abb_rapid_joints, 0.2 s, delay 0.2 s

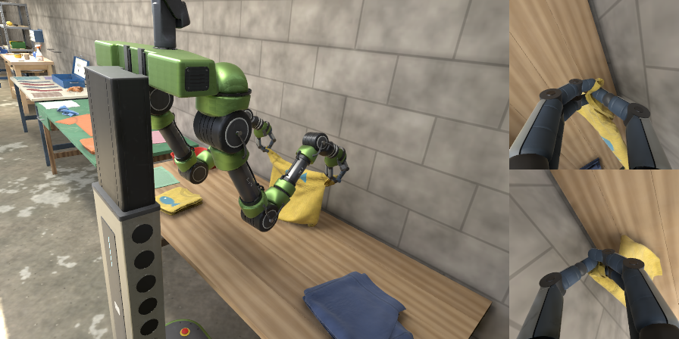R joints -4 22 111 -20 -73 -154, 684 -217 303, 41 0 -91, -83 40 -38, 0, tips 0 -4 141, 12 0 143, -12 8 145. L joints 3 22 112 19 -74 153, 681 215 299, 40 1 -91, 83 -43 36, 0, tips 0 5 142, 12 -5 144, -12 -5 144. Torso joints 661. Base. Camera -413 -913 850, 61 68 -39, 76 -64 7
T_ROB_R: MoveAbsJ [-4.1,22.4,111.5,-19.6,-73.5,-153.5], vmax, fine, tool0;
T_ROB_R: g_MoveTo 0.0;
T_ROB_R: Set_thumb [0.0,-3.6,141.4];
T_ROB_R: Set_index [11.5,0.3,142.8];
T_ROB_R: Set_middle [-11.5,7.8,145.0];
T_ROB_L: MoveAbsJ [3.0,21.9,111.8,19.3,-74.0,152.6], vmax, fine, tool0;
T_ROB_L: g_MoveTo 0.0;
T_ROB_L: Set_thumb [0.0,5.3,141.6];
T_ROB_L: Set_index [11.5,-5.3,143.5];
T_ROB_L: Set_middle [-11.5,-5.4,143.8];
Set_torso [661.3];
Set_base [0.0,0.0,0.0];

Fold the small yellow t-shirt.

T_ROB_R: MoveAbsJ [-4.0,22.8,111.6,-19.4,-73.9,-153.7], vmax, fine, tool0;
T_ROB_R: Set_thumb [0.0,14.7,130.3];
T_ROB_R: Set_index [11.5,-11.6,136.2];
T_ROB_R: Set_middle [-11.5,-10.6,136.0];
T_ROB_L: MoveAbsJ [3.0,22.3,112.1,19.2,-74.6,152.8], vmax, fine, tool0;
T_ROB_L: Set_thumb [0.0,-13.9,130.2];
T_ROB_L: Set_index [11.5,9.3,136.3];
T_ROB_L: Set_middle [-11.5,9.3,136.4];
Set_torso [673.4];
